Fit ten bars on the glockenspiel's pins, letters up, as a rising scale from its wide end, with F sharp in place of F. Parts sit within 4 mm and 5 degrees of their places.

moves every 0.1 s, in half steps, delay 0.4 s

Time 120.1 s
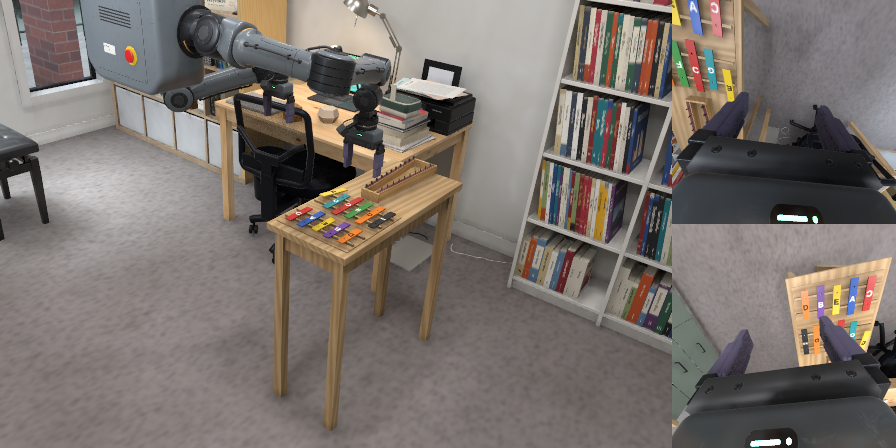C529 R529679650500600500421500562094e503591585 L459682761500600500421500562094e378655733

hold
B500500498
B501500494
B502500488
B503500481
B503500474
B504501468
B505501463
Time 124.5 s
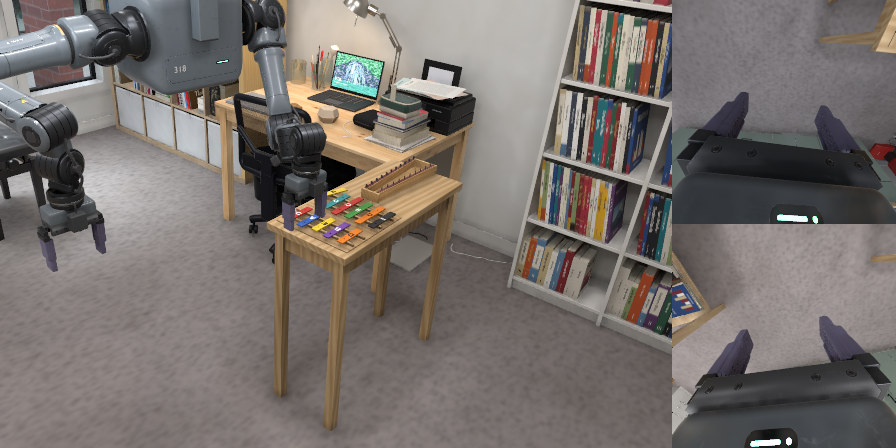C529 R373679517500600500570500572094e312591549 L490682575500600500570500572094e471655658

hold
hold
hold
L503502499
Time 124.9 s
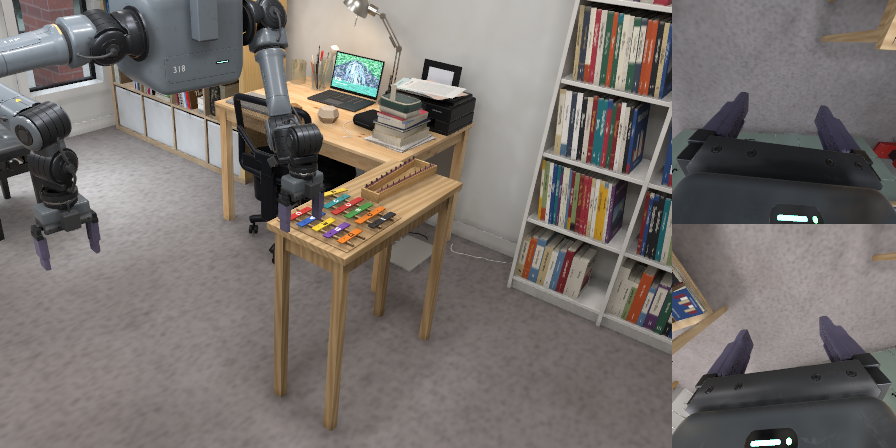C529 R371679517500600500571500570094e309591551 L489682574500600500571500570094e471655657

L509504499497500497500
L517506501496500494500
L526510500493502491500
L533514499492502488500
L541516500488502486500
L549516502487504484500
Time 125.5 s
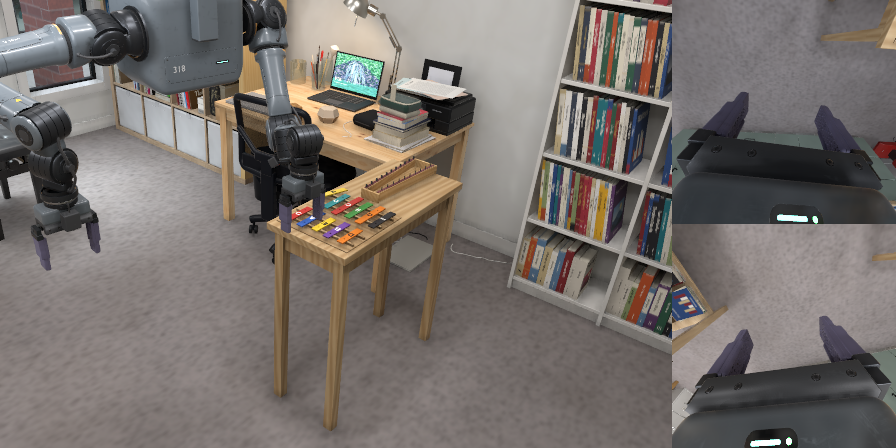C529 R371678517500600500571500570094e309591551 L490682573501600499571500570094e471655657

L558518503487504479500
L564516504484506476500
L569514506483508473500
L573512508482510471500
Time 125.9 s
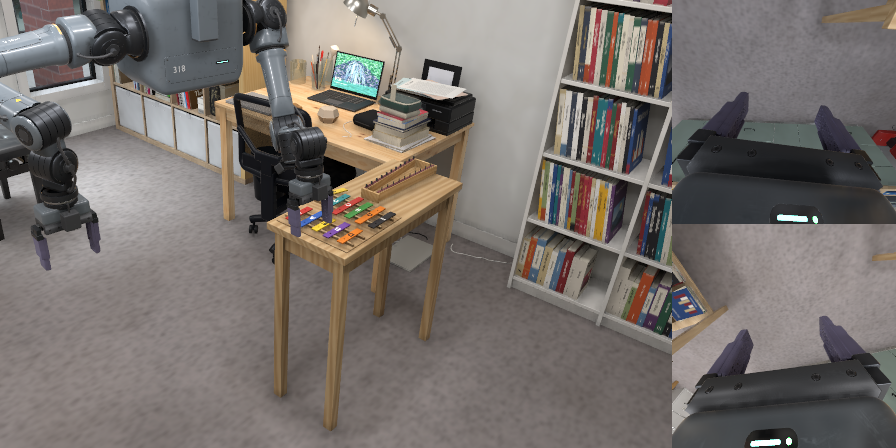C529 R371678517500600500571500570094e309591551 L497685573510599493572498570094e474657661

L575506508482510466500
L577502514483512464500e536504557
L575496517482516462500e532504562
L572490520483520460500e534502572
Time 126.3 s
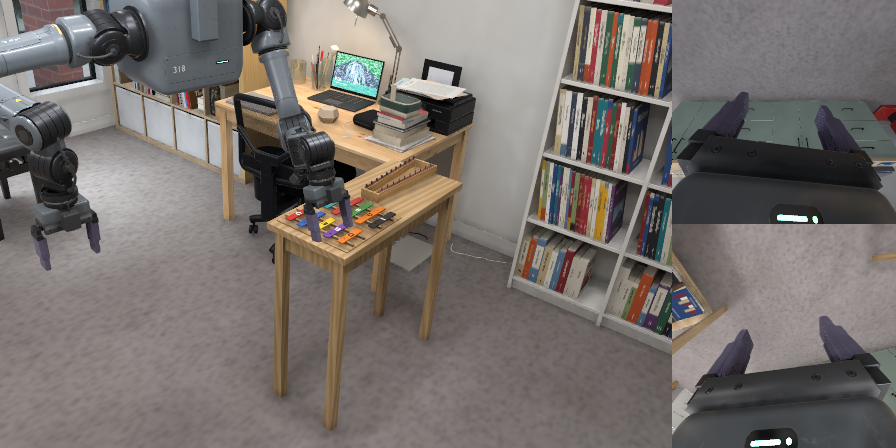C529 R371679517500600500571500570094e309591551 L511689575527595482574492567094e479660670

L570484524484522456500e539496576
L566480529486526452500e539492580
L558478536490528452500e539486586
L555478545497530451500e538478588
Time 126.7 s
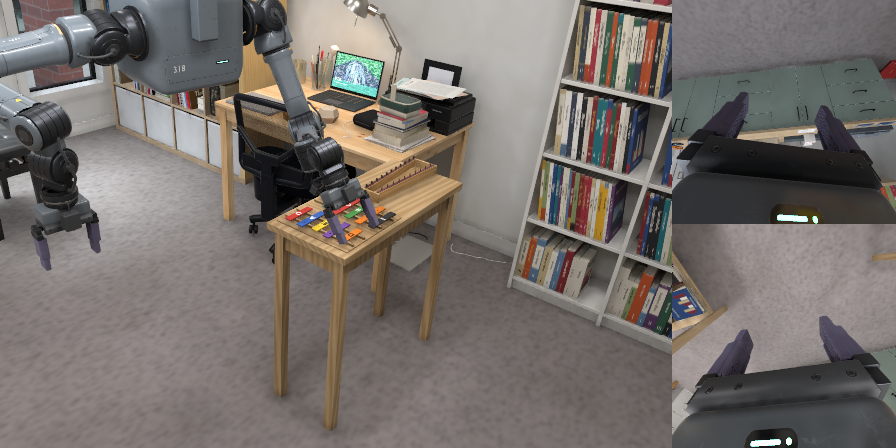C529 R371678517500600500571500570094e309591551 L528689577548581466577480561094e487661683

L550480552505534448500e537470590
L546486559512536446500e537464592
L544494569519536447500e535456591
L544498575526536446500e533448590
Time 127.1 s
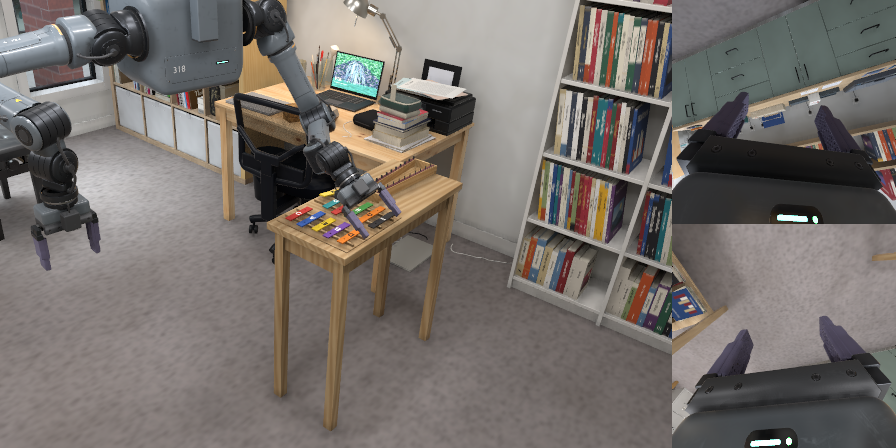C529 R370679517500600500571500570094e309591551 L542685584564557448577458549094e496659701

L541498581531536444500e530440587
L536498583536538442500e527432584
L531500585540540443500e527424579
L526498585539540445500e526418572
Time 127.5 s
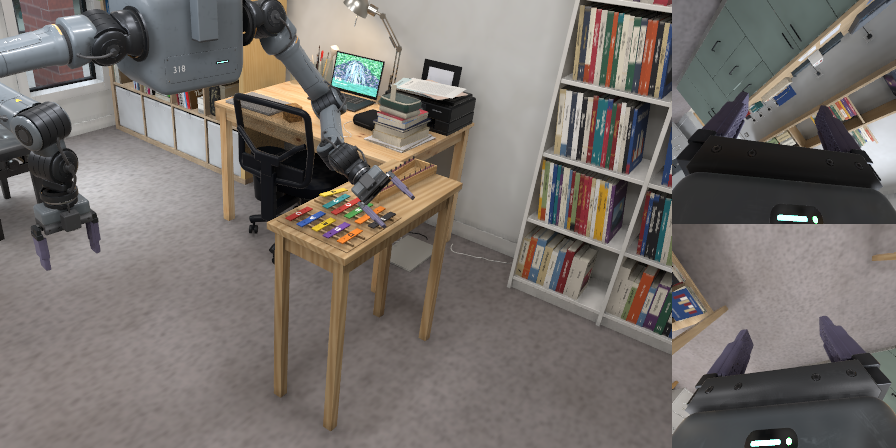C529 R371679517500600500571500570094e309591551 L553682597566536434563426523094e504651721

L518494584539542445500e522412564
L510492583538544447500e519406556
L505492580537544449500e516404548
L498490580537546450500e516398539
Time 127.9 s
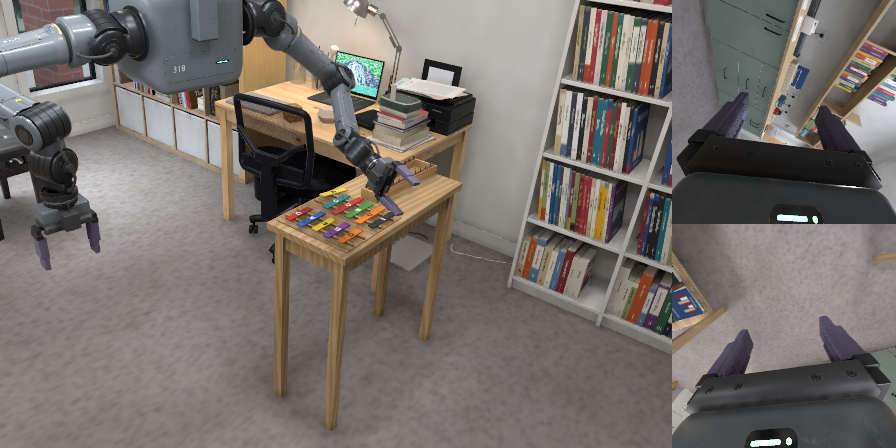C529 R370678517500600500571500570094e309591551 L560682616559528424526405485094e510636740

L492488579538548453500e513396532
L487488580536550457500
L484494582535550459500
L482502592537550459500
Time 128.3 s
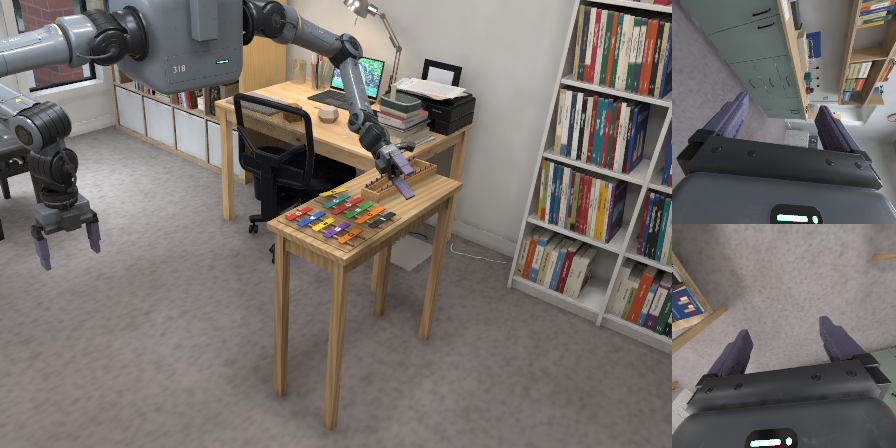C529 R371679517500600500571500570094e309591551 L563680635544531416477413456094e514615753

L483514606540550463500
L486524624544550464500
L491530642546550463500
L494532656547548466500
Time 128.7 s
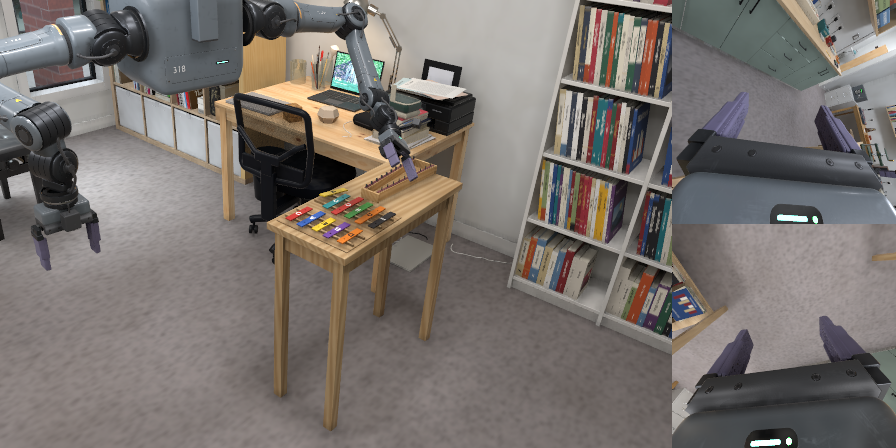C529 R371679517500600500571500570094e309591551 L560678653524544413433442453094e516592758

L496526661546544470500
L498518660543542475500
L500508657542540479500e498446473
L502496651540540483500e498452475
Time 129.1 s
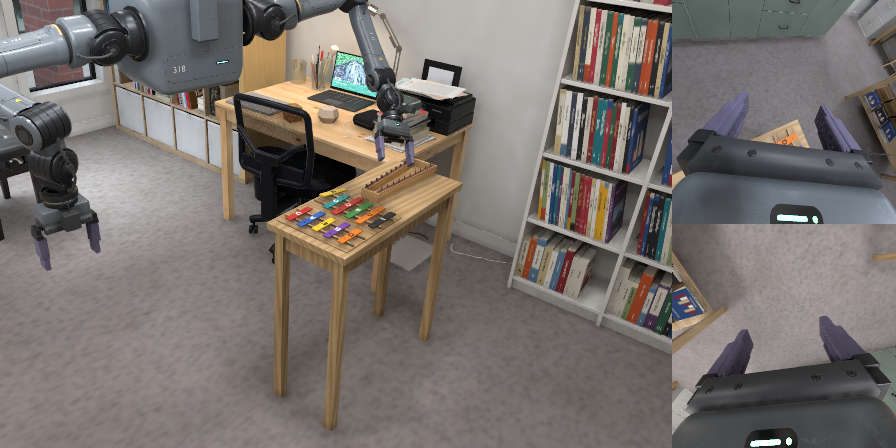C529 R371679517500600500571500570094e309591551 L556682680508567426406479471094e516571756

L502488642537538485500e498458473
L501480633534534486500e498462473
L500472622533532490500e498466473
L501468609529530493500e498470473
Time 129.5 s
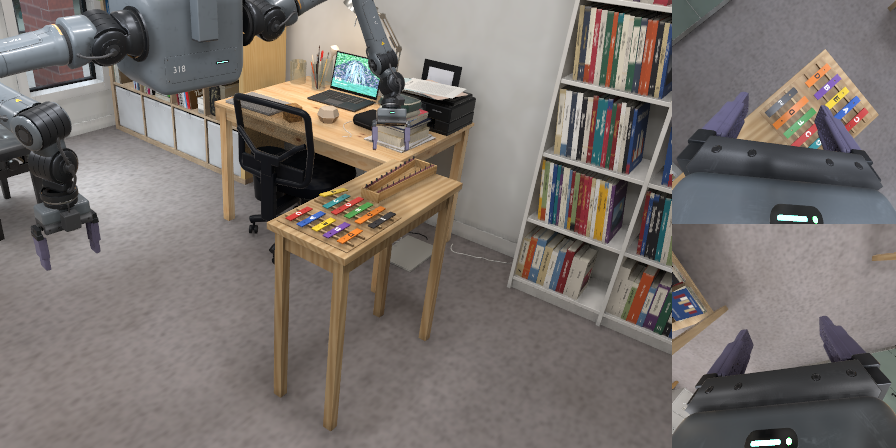C529 R371678517500600500571500570094e309591551 L555686715503587450400504501094e516556750

L502466597526528496500e500476476
L501464583523524497500e499476478
L501466572520520498500e500480480
L501470559516518498500
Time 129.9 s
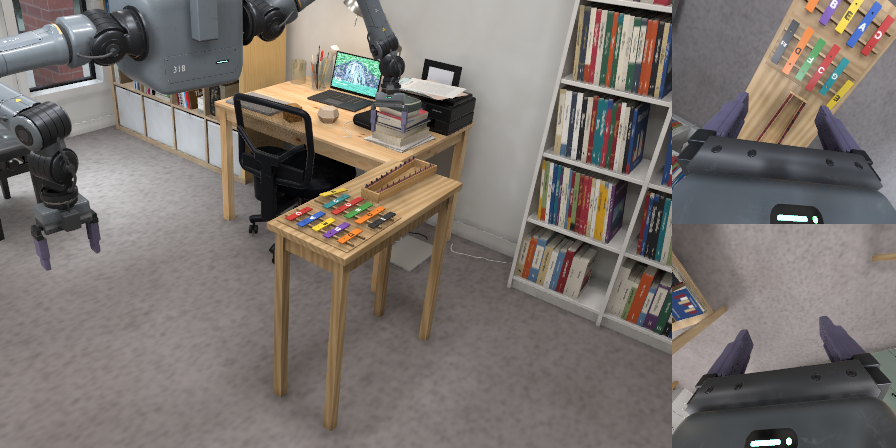C529 R370679517500600500571500570094e309591551 L555681745501597474405509531094e515547745

L500474546513514501500
L499480537511510500500
L500486524506508501500
L499492513504504500500
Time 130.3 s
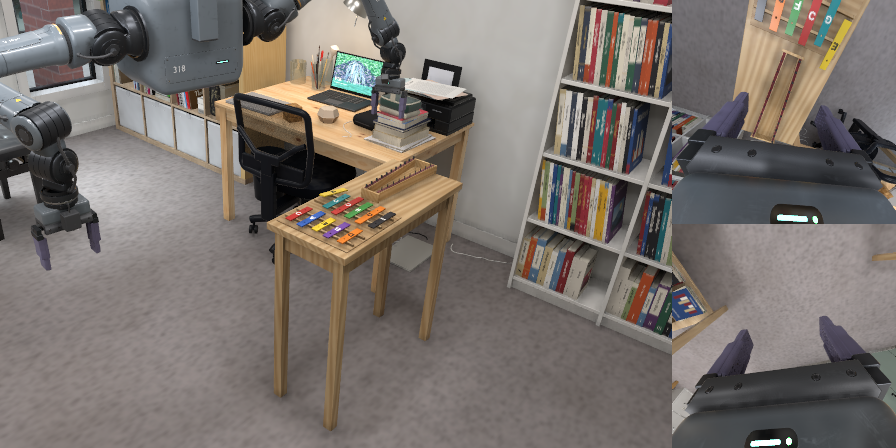C529 R371678517500600500571500571094e309591551 L555673764501600492413505549094e515542740

L500496504
hold
hold
R500502500 L500502500
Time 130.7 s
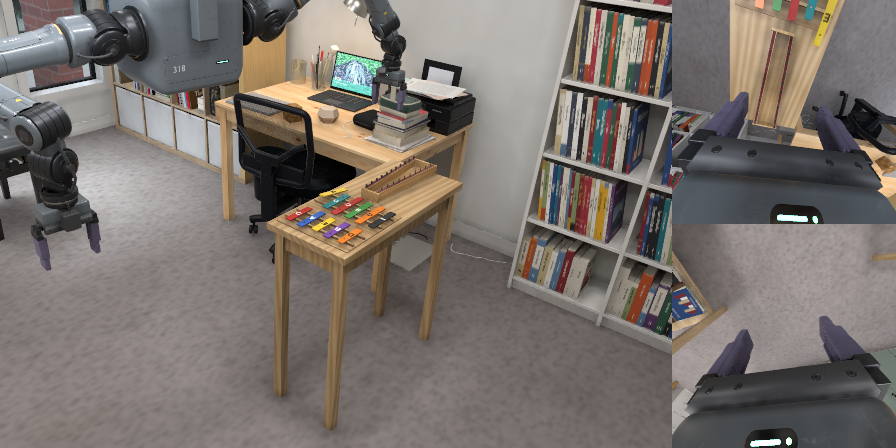C529 R371679517500600500571500570094e309591551 L555668772500600499418501557094e515540737

R500508500e500510500 L500508500e498508506
R500518500e500522500 L500518500e496518505
R500528500e500530500 L500528500e499528502
R500534500e500530500 L500534500e500536500
R500542500e501534498 L500542500e502542501
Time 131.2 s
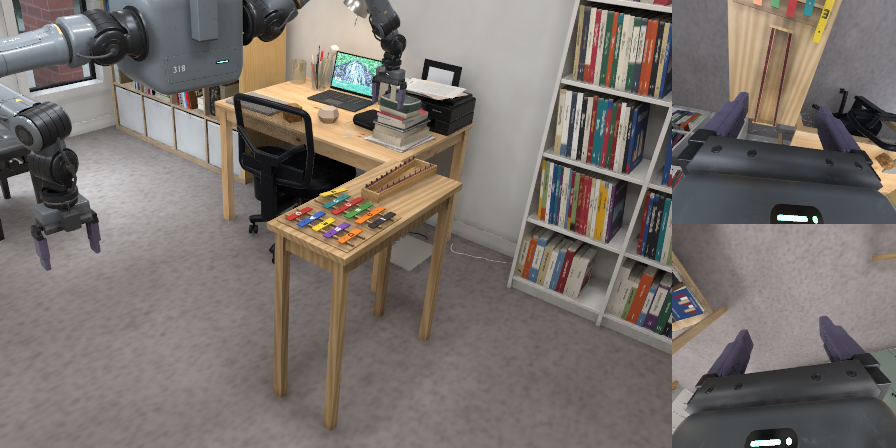C529 R371679517500600500571500570094e309591551 L555668773500600500418500558094e515540737

R500552500e504528495 L500550500e503548503
R503548499e503530497 L500548500e503546503
R500540500e500536500 L500542500e502542501
R500538500e500538500 L500540500e500540500
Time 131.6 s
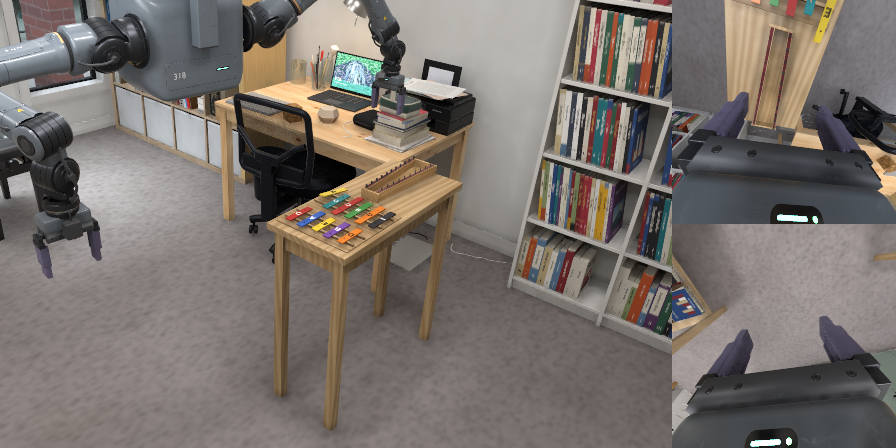C529 R371684517500600500571500570094e309596551 L555674773500600500418500558094e515546737

R500540500e500540500 L500540500e500542500
R501540498e500542500 L500540500e500542500
R500540500e499546502 L500538500e500540500
R500540500e500542500 L500540500e500540500
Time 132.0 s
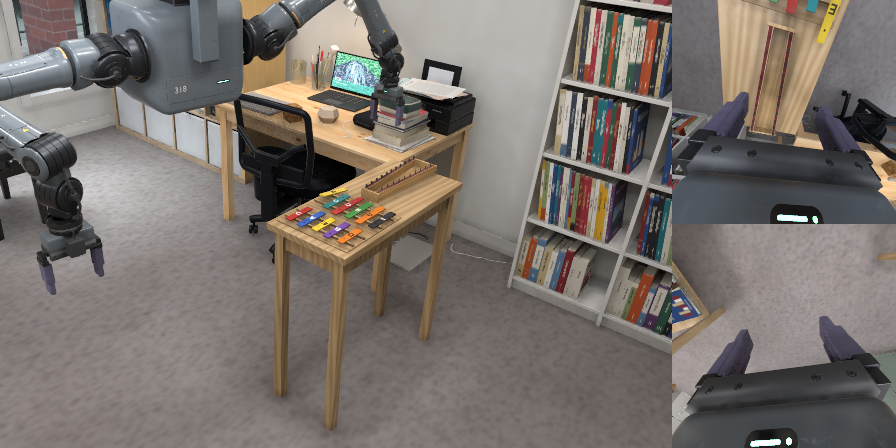C529 R371695517500600500571500570094e310604551 L555684773500600500418500558094e516556738

R500540500e500540500 L500540500e500540500
R500542500e500538500 L500542500e500542500
R502542501e500540500 L500542500e500542500
R500540500e499544502 L500540500e500540500
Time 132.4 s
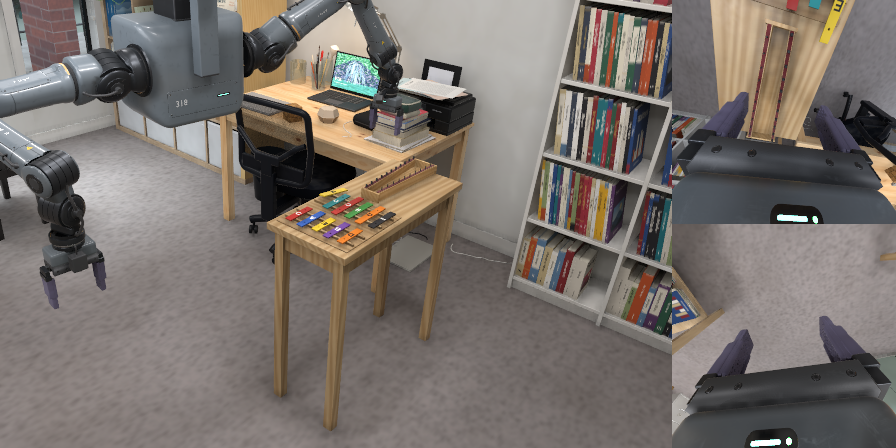C529 R370704517500600500571500570094e310613551 L555693773500600500418500558094e516565738

R500536500e499544502 L500536500e500538500
R500538500e500536500 L500538500e500538500
R500538500e500538500 L500538500e500538500
R500538500e500540500 L500538500e500540500
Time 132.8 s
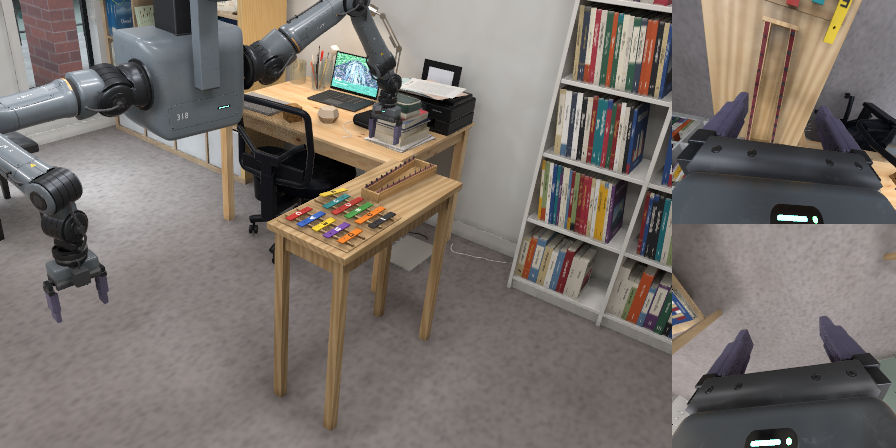C529 R371713517500600500571500570094e310622551 L555703773500600500418500558094e516574738

R500542500e500538500 L500540500e500542500
R500542500e500540500 L500542500e500542500
R500540500e500544500 L500542500e500542500
R500538500e499544502 L500540500e500540500
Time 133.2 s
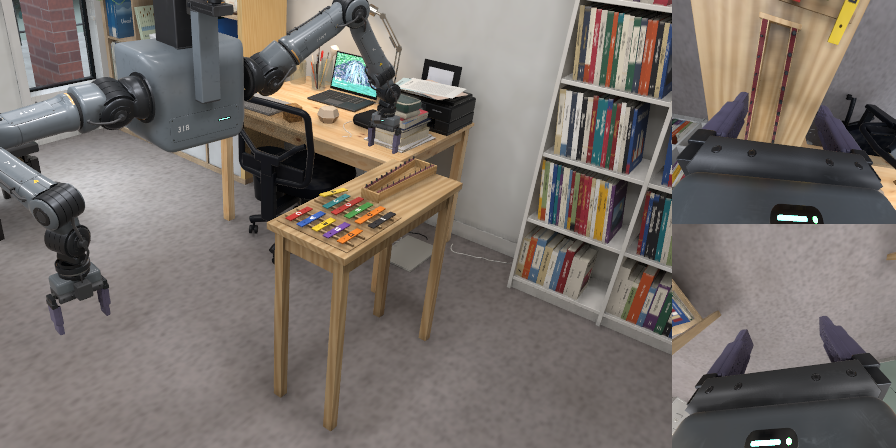C529 R371722517500600500571500571094e310631551 L555711773500600500418500558094e516583738

R500540500e500540500 L500538500e500540500
R500540500e500544500 L500538500e498540499
R501532498e497556503 L500532500e497536497
R500524500e496548505 L500524500e497528497
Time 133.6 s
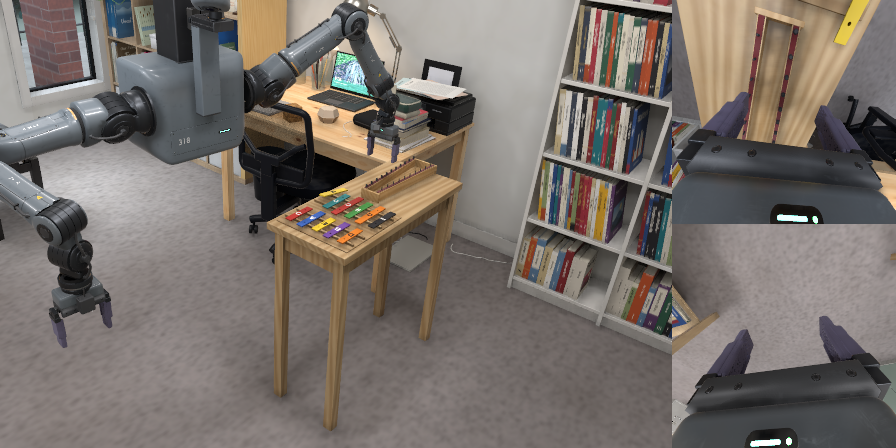C529 R371731517500600500571500570094e310640551 L555720773500600500418500558094e516592738

R500514500e499524502 L500514500e498516499
R499506502
R500502500
hold
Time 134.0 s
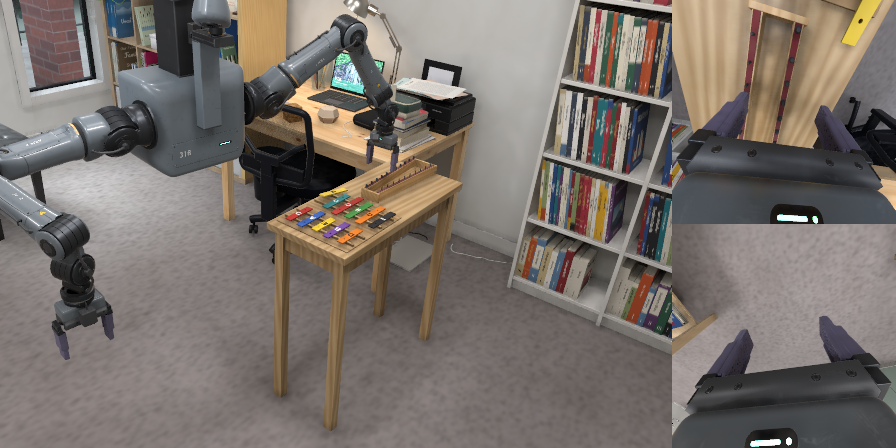C529 R370739517500600500571500571094e310651551 L555729773500600500418500558094e515600737

hold
L500504500500500500460
L500512500499500502460
L498524499499500502460
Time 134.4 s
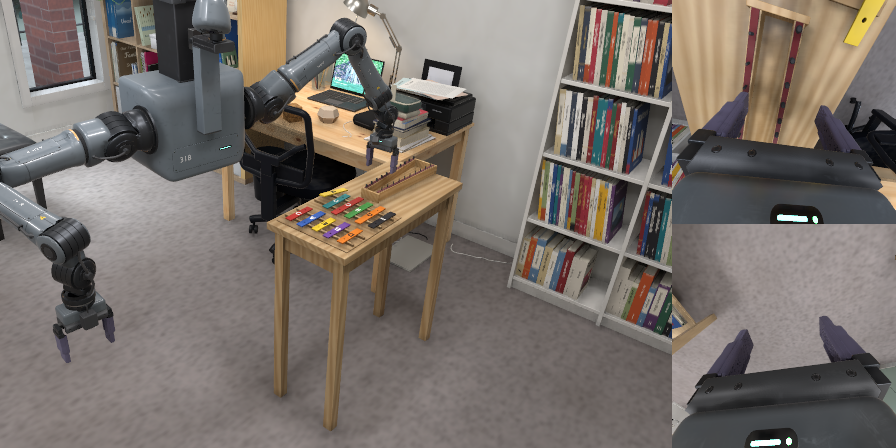C529 R371741517500600500571500570094e309654551 L555730773500600500418500558094e515602737

L498536499
L498544499
L498544499500502500460
L500542500
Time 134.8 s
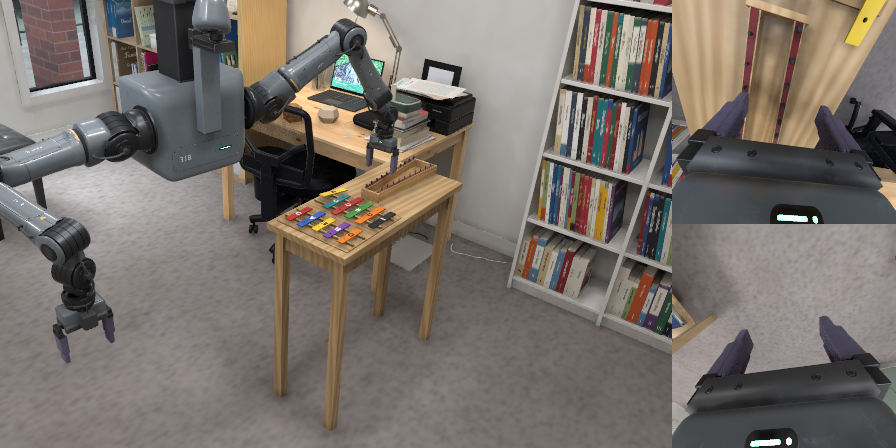C529 R371741517500600500571500570094e309654551 L555731773500600500418500558094e515603737

L500532500
L500520500
L501510498
L500504500
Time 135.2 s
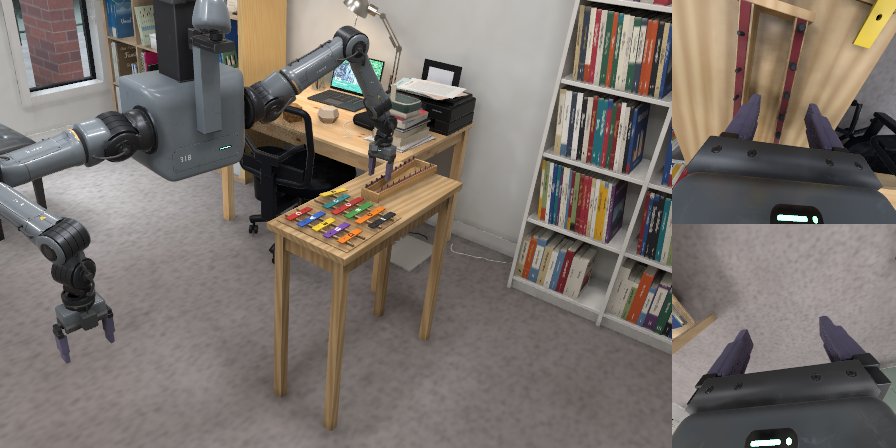C529 R371741517500600500571500570094e309654551 L555740773499600500419500558056e518609740

hold
L500500500500500500460
L500500500500500500460
L500500500500500500460
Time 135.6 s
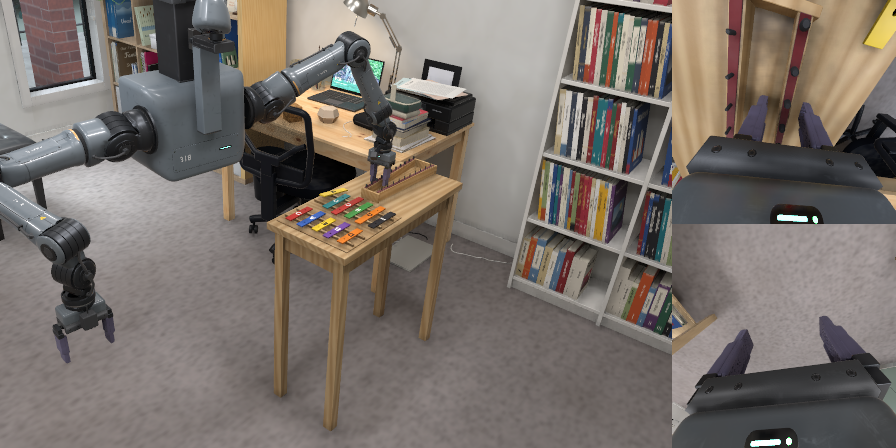C529 R371741517500600500571500570094e309654551 L555745773499600500419500558045e519613742

hold
hold
L500500500500500500468
hold
hold
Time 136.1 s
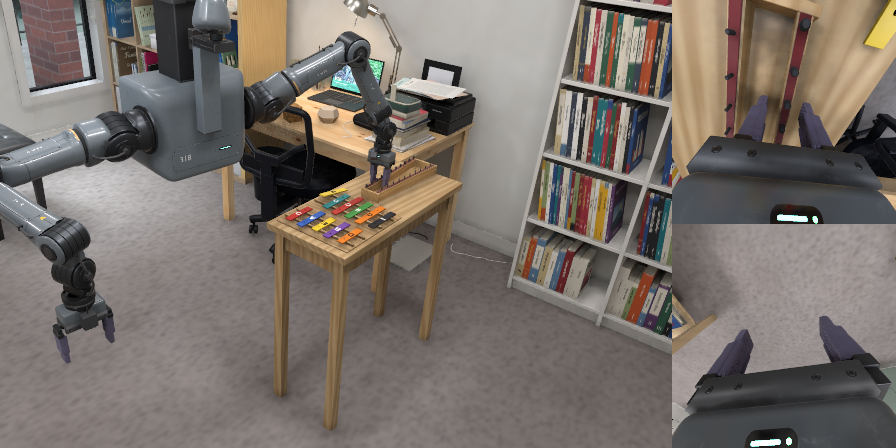C529 R371741517500600500571500570094e309654551 L555745773499600500419500558040e519613742

L501500498500500500500
L502500496500496500500
L501500494500492500500
L499500491500486500500
L497500488500480500500
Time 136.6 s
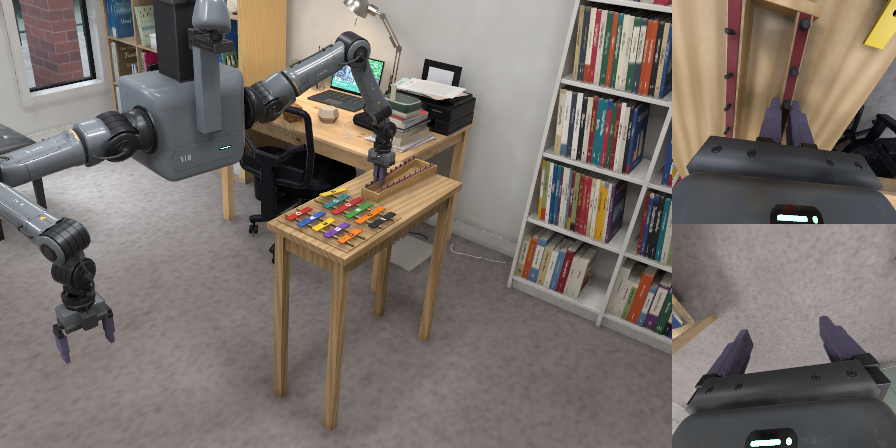C529 R370741517500600500571500570094e309654551 L555745773499600500419500558014e519613742

L496500485500474500500
L497500481500470500500
L497500481500468500500
L498500480500470500500
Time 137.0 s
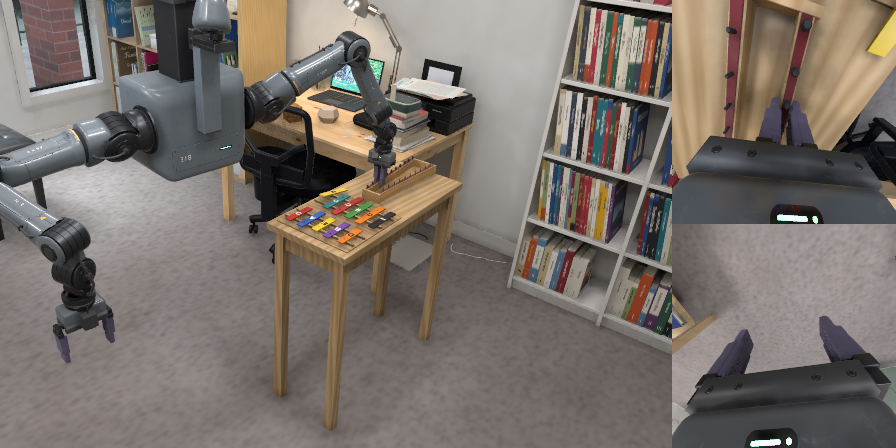C529 R371741517500600500571500570094e309654551 L555745771500600500415500553014e519613742

L498500484500472500500
L497500486500474500500
L498500490500480500500
L499500493500486500500
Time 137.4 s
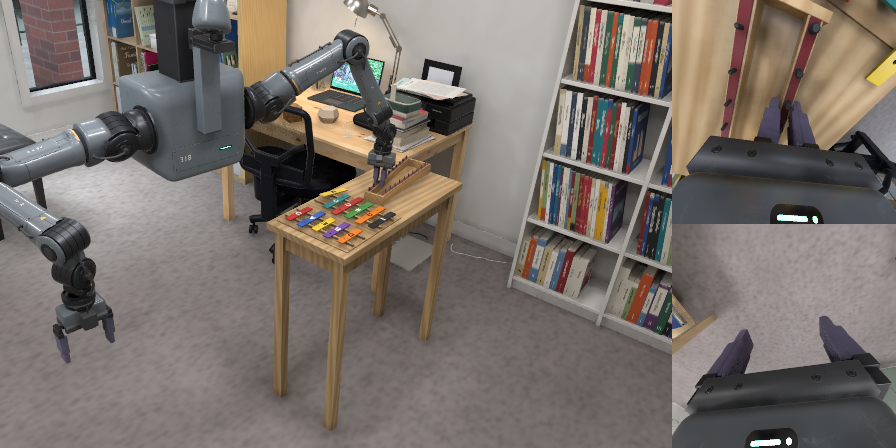C529 R371741517500600500571500570094e309654551 L555745768500600500407500536017e518612742

hold
hold
hold
hold
